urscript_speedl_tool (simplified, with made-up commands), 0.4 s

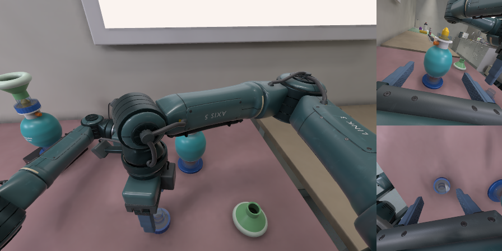R -69 343 191, -1 100 -1, 7 1 100, 74. L -80 333 389, 98 7 -17, -17 -2 -99, 110. Base. Camera 431, 0 59 80, 100 0 0

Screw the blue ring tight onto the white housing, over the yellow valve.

right: speedl(in_tool([-0.003, 0.016, 0.075, 0.00, 0.00, 0.00]), a=5)
right: rq_move(83)
left: speedl(in_tool([0.000, 0.000, 0.000, 0.00, 0.00, 0.00]), a=5)
left: rq_move(0)
set_base([0.000, 0.000, 0.000])
